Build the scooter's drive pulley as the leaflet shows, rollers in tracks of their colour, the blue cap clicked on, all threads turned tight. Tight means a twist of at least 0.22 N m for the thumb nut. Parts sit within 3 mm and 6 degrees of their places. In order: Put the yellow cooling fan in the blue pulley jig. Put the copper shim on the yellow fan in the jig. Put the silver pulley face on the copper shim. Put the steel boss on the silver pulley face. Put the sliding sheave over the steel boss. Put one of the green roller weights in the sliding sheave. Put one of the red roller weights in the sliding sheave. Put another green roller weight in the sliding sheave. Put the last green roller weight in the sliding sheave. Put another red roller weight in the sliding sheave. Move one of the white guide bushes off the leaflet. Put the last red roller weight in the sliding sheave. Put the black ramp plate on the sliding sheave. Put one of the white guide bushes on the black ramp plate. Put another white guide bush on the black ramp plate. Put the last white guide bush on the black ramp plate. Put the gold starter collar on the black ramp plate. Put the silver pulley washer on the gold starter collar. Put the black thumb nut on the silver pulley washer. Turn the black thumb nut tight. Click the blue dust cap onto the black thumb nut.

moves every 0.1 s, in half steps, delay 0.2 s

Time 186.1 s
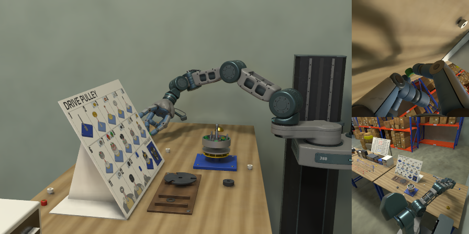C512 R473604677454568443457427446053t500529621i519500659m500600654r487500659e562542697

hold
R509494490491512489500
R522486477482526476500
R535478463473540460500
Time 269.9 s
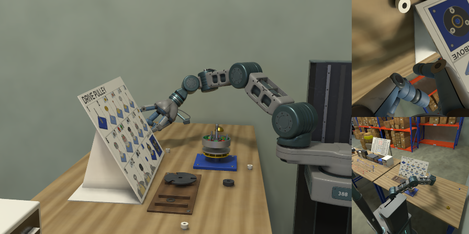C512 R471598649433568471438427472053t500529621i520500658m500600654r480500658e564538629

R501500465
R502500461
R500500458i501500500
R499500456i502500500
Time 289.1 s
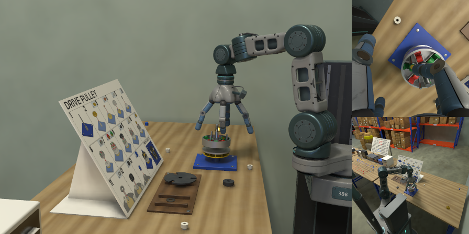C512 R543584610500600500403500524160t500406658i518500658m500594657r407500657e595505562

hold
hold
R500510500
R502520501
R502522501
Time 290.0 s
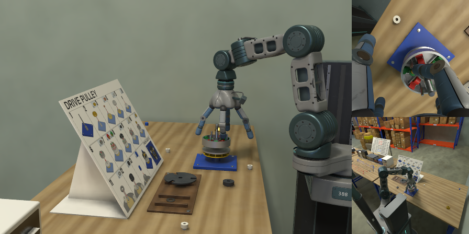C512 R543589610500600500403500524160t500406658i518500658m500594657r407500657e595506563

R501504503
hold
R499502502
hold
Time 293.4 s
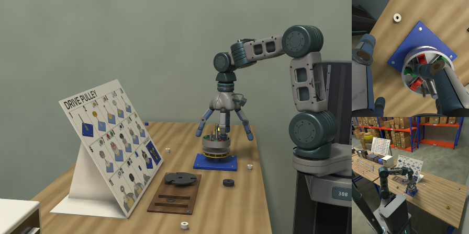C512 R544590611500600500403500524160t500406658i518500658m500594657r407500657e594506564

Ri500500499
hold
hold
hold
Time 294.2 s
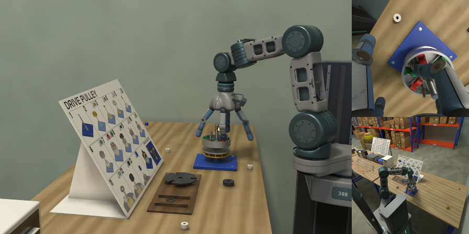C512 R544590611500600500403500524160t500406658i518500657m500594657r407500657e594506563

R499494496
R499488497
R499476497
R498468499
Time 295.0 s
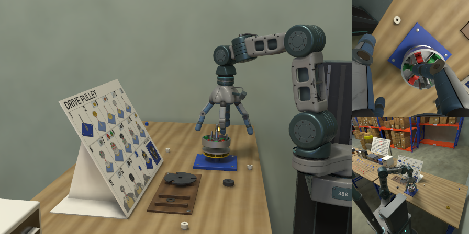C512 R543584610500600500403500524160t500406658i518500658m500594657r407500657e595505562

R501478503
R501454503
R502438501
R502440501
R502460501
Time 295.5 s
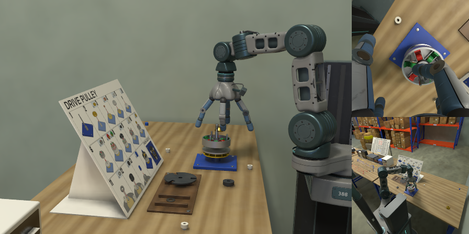C512 R543578610500600500403500524160t500406658i518500658m500594657r407500657e597505562

hold
hold
hold
R502498488t500512499i541500501m500487500r512500500
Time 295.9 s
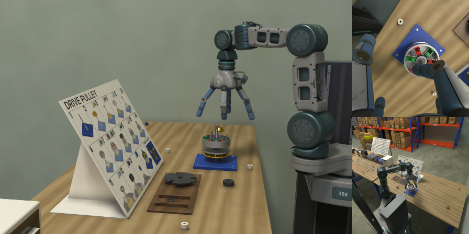C512 R544571610500600500403500524160t500406658i518500658m500594657r407500657e597505562

R504496474i549500499
R504496455500502500500t500510499i541500498m500488500r511500500
R503498442500504500500t500511500m500489500r511500500
R501498437500504500500t500513500m500488500r511500500
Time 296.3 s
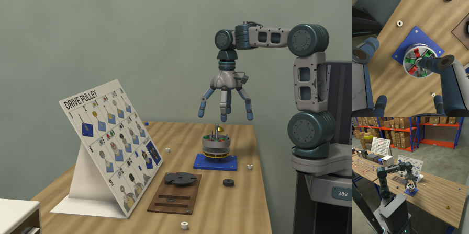C512 R544571607500600500403500524146t500417657i554500659m500582658r417500658e599505558

R499500437t500512500m500489500r511500500
R494504437500504500500t500501500i497500500m500497500r502500500
R490508438t500509501i485500500m500485501r515500501
R485510439500504500500t500503500i501500500m500497500r504500500
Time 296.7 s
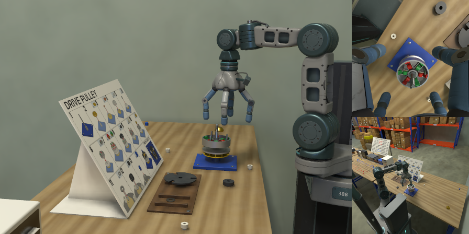C512 R544571594500600500404500527120t500431657i566500657m500570658r429500658e604504552

R482514442
R479518445498502499500
R475520446498504499500
R470522449
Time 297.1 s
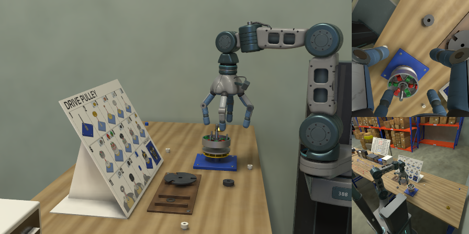C512 R541573581500600501404500529112t500434658i564500658m500565658r434500658e605504549

R469524453500502500500
R465526458500502500500
R462530461499504502500
R461532465499504502500
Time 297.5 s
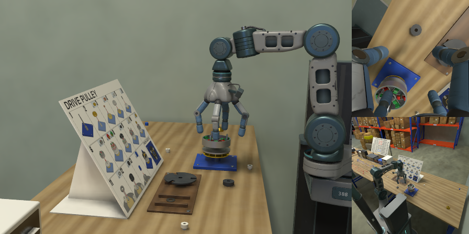C512 R534578571501600500405501531114t500434657i566500657m500566658r433500658e601505549

R460532467
R457534470499504502500
R456536474
R455536478500502500500
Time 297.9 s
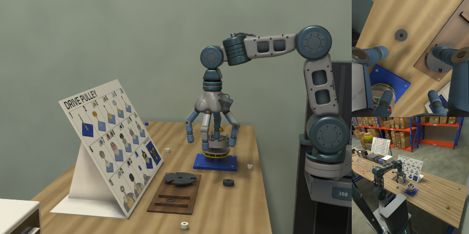C512 R526585564501600500406500534114t500434657i566500657m500566658r433500658e594507549

R454538479500504500500
R453538481
R455538484499504502500
R454538488
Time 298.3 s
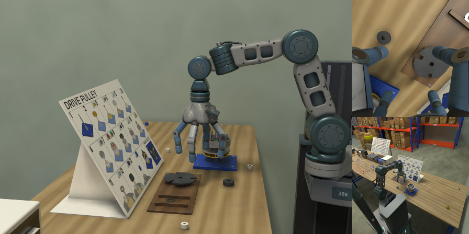C512 R516593559501600500407501537114t500434657i566500657m500566658r433500658e583510549

R453536490499502502500
R463530493499502502500
R475520494499502502500e476518497
R489510496
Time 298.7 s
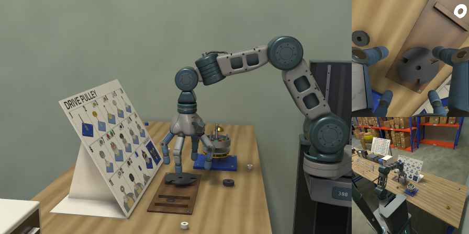C512 R506600556501600500408500539114t500434657i566500657m500566658r433500658e574515550

hold
hold
hold
hold
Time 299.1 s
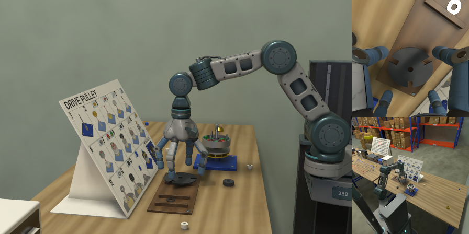C512 R504603556500600500408500539114t500434657i566500657m500566658r433500658e573516549

R497520501
R497538501
R497540501
R500528500
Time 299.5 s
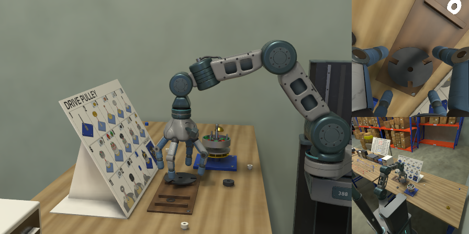C512 R504605556500600500408500539114t500434657i566500657m500566658r433500658e571518549

R502514501
hold
R500500500500502500500
hold
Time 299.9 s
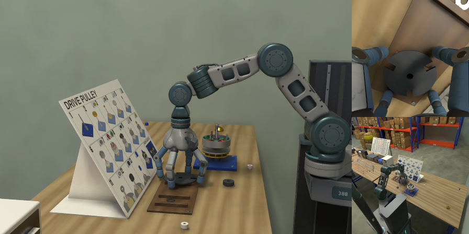C512 R504610556500600500408500539114t500434657i566500657m500566658r433500658e570518549

hold
Rt500505500i495500500m500496500r504500500
hold
Rt500505500i495500500m500496500r504500500
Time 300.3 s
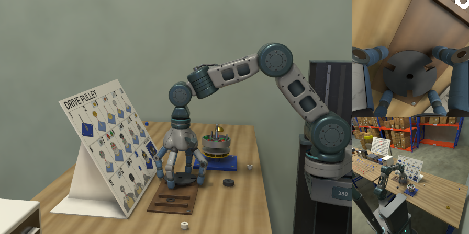C512 R504610556500600500408500540112t500435657i566500657m500566658r434500658e570518549

Rt500505500i495500500m500496500r504500500
Rt500505500i495500500m500496500r504500500
Rt500505500i495500500m500495500r504500500
Rt500499500i495500500m500495500r504500500
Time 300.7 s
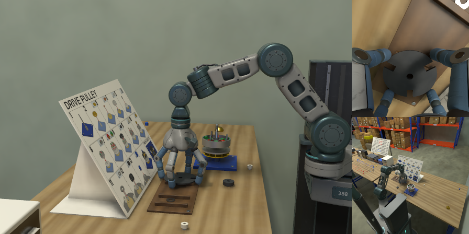C512 R504610556500600500408500540101t500441658i559500657m500561658r439500658e570518549

Ri499500500m500500499r505500500
Rt500503500i496500500m500497500r503500500
Rt500509499i488500499m500489499r511500499
Rt500514498i480500497m500481498r519500497
Rt500514498i479500497m500479497r521500497
R500494500
R500488500
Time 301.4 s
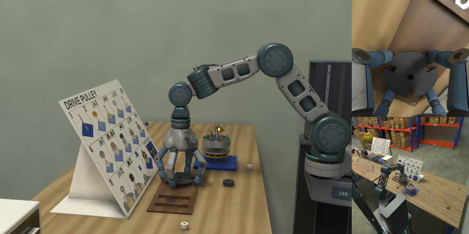C512 R504610556500600500408500540095t500444657i556500657m500558657r442500658e570518549

R499474502
R499458502
R500458500
R501476498
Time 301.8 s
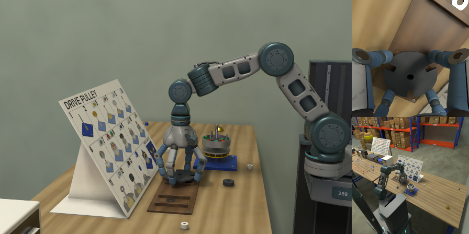C512 R504605556500600500408500540095t500444657i556500657m500558657r442500658e572517550

hold
hold
hold
R503474503
R507444511
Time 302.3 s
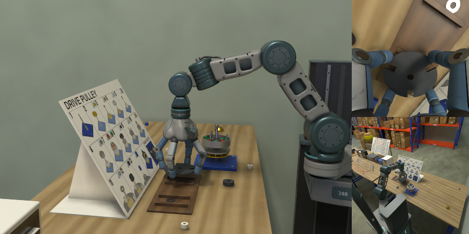C512 R504603556500600500408500540095t500444657i556500657m500558657r442500658e572517550

R518416529
R531404549
R542406567
R552416581
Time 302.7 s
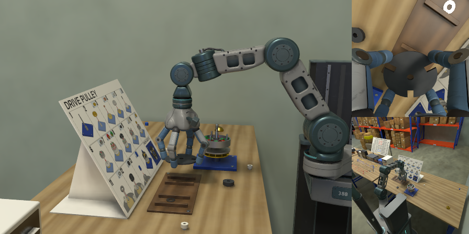C512 R506590560500600500408500540095t500444657i556500657m500558657r442500658e578512551

R558432591
R561444599
R565458602501502498500
R568470605
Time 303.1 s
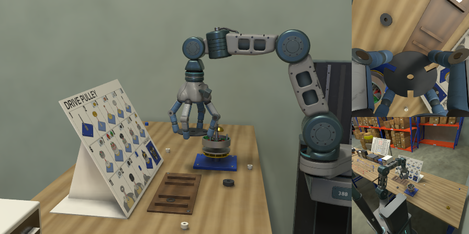C512 R517574577499600500408499540095t500444657i556500657m500558657r442500658e588507556

R569488607
R567506602i480501497r520501497
R548524574t500512499i480501497r520501497
R527534542i480501497m499480497r520501497
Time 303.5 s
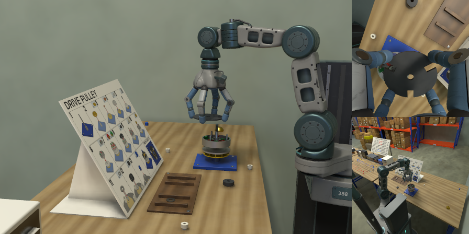C512 R531569599499600500409499541095t500444657i556500657m500558657r442500658e593505561

R512526516i480501497m499480497r520502497
Ri480502497m499480497r520502497
Ri480502497m499480497r520502497
Ri480502497m499480497r520502497
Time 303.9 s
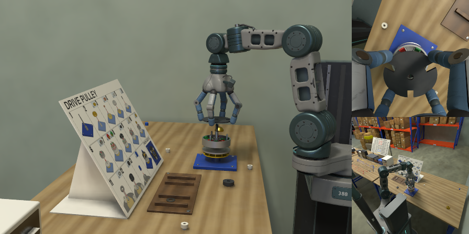C512 R537575607500600500409500541095t500444657i556500657m500558657r442500658e594505562

Ri480502497m499480497r520502497
R499502502i480502497m499480497r520502497
R497506501i480502497m499480497r520502497
R498508499i480502497m499480497r520502497
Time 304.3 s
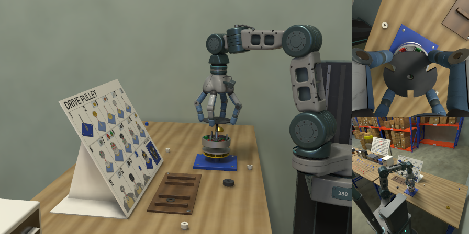C512 R537575607500600500409500541095t500444657i556500657m500558657r442500658e593505562

R498510499i480502497m499480497r520502497
R500510500i480502497m499480497r520502497
R500510500i480502497m499480497r520502497
R501510498i480502497m499480497r520502497
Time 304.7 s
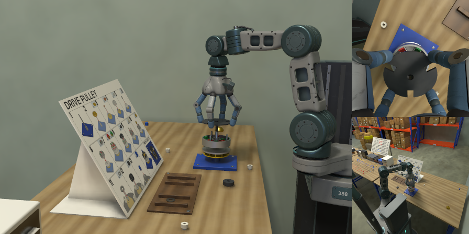C512 R536577607500600500409500541095t500444657i556500657m500558657r442500658e593506563

R501510498i480502497m499480497r520502497
R500510500i480502496m499480497r520502497
R500510500i480502496m499480497r520502497
R502510501i480502497m499480497r520502497
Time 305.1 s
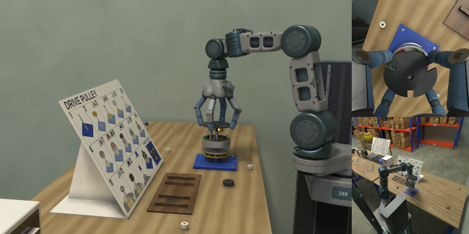C512 R536579607500600500409500541095t500444657i556500657m500558657r442500658e593506563

R502510501i480502497m499480497r520502497
R500510500i480502497m499480497r520502497
R500510500i480502497m499480497r520502497
R500510500i480502497m499480497r520503497
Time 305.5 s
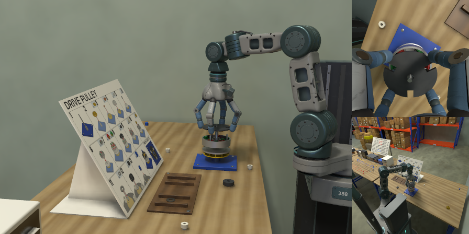C512 R536582607500600500409500541095t500444657i556500657m500558657r442500658e593506563

R500510500i480503497m499480497r520503497
R500510500i480503497m499480497r520503497
R500510500i480503497m499480497r520503497
R502510501i480503497m499480497r520503497
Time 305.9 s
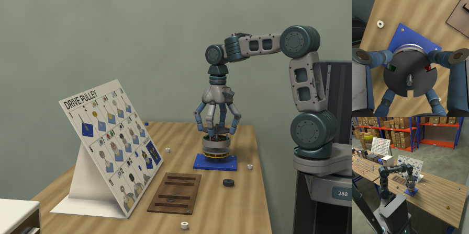C512 R536584607500600500409500541095t500444657i556500657m500558657r442500658e592506563

R500498500i480503497m499480497r520503497
Ri480503497m499480497r520503497
Ri480503497m499480497r520503497
Ri480503497m499480497r520503497
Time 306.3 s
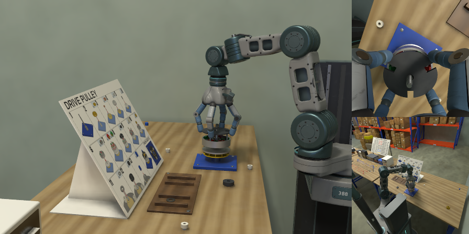C512 R536584607500600500409500541095t500444657i556500657m500558657r442500658e592506563

Ri480503497m499480497r520503497
Ri480503497m499480497r520503497
Ri480503497m499480497r520503497
Ri480503497m499480497r520503497
R498500499i480503497m498480497r520503497
Ri480503497m498480497r520503497
R499500497i481503497m498480497r520503497
R501500496i481503497m498480497r520503497
R503500497i481503497m498480497r520503497
R504500501i481503497m498480497r520503497
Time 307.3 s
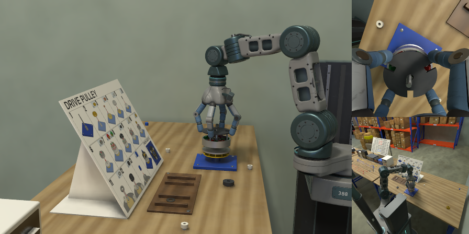C512 R536584606500600500409500541095t500444657i556500657m500558657r442500657e592506563

Ri481503497m498480497r520503497
R501500504i481503497m498480497r520503497
R499500504i481503497m498479497r520503497
Ri481503497m498479497r520503497
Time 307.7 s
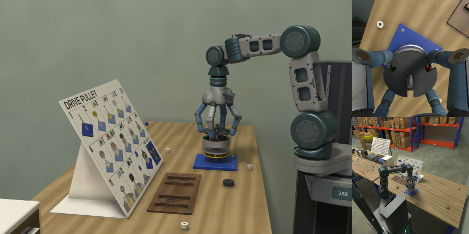C512 R537585607500600500409500541095t500444657i556500657m500558657r442500657e592506563

R497500501i481503497m498480497r520503497
R496500501i481503497m498480497r520503497
R496500499i481503497m498480497r520503497
R498500499i481503497m498480497r520503497
Ri481503497m498480497r520503497
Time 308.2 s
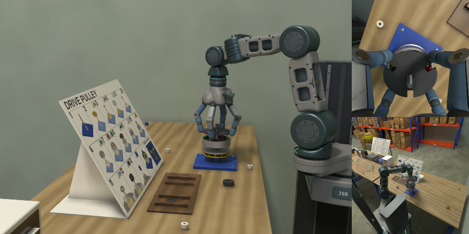C512 R536585607500600500409500541095t500443657i556500657m500558657r442500657e592506563

Ri481503497m498480497r520503497
Ri481503497m498480497r520503497
Ri481503497m498480497r520503497
Ri481503497m498480497r520503497
R498500499i481503497m498480497r520503497
R499504497i481503497m498480497r520503497
R499508497i481503497m498480497r520503497
R499510497i481503497m498480497r520503497
R498510499i481503497m498480497r520503497
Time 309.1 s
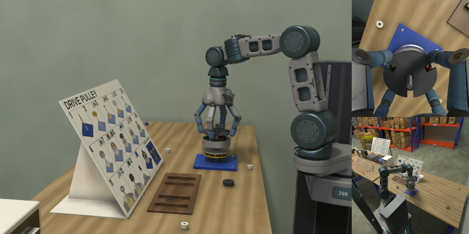C512 R536586607500600500409500541095t500443657i556500657m500558657r442500657e592506563

R498510499i481503497m498479497r520503497
R498512499i481503497m498479497r520503497
R498512499i481503497m498480497r520503497
R498510499i481503497m498479497r520503497
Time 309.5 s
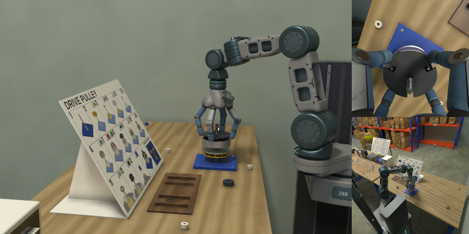C512 R536588607500600500409500541095t500443657i556500657m500558657r442500657e592506563

R498506499i481503497m498479497r520503497
Ri481503497m498479497r520503497
Ri481503497m498479497r520503498
Ri481503497m498479497r520503498
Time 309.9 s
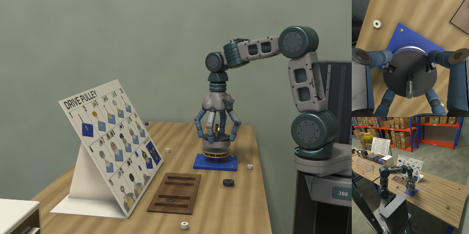C512 R536590607500600500409500541095t500443657i556500657m500558657r442500658e591506564

Ri481503497m498479497r520503497
R499502497t500508499i487502498m498485498r515502498
Rt500502500i496501500m500496500r504501500
Rt500499500i501500500m500501500r499500500
Rt500497500i503500500m500503500r497500500
Rt500495500i506500500m500505500r495500500
R500500500t500493500i508500500m500507500r493500500
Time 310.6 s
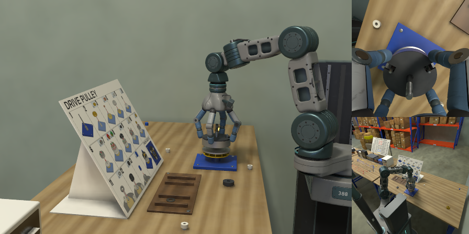C512 R536590606500600500409500541099t500441657i558500657m500560657r439500658e591506563

Ri506500500m500505500r495500500
Rt500498500m500502500r499500500
R500498500i501500500
R500494500
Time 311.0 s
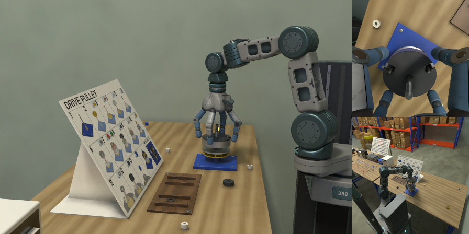C512 R536590606500600500409500541111t500435657i565500657m500565657r434500658e591506563

R500484500
R500456500
R500428500
R502414501
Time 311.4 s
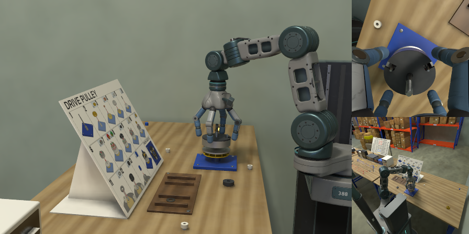C512 R536586606500600500409500541111t500435657i565500657m500565657r435500658e592506563

R500422500
R500452500
hold
hold
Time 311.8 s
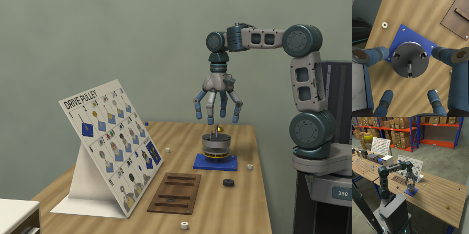C512 R536571606500600501409500541111t500435657i565500657m500565657r435500658e594505562

R499498496t500501500i499500500m500499500
R495488482t500512500i488500500m500488500r511500500
R490478459t500512500
R481482425t500512500i488500500m500488500r511500500
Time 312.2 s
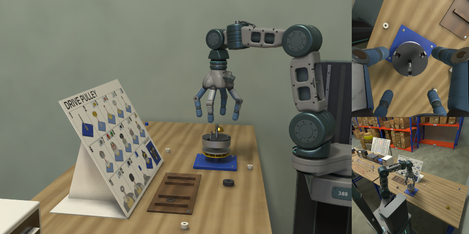C512 R536570605500600500409500541105t500438657i562500657m500562657r437500658e594505562

R475492398t500512500i488500500m500488500r512500500
R473502385t500512500i488500500m500488500r512500500
R474510383t500512500i488500500m500488500r512500500
R473516385t500512500i488500500m500488500r513500500
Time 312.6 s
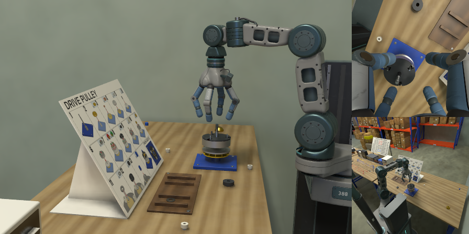C512 R531568586500600501409500541073t500455658i547500658m500547658r452500658e596505555

R471520384t500512500i488500500m500488500r513500500
R471522384t500512500i488500500m500488500r513500500
R473524385t500505500i488500500m500488500r513500500
R475526385t500505500i494500500m500495500r506500500
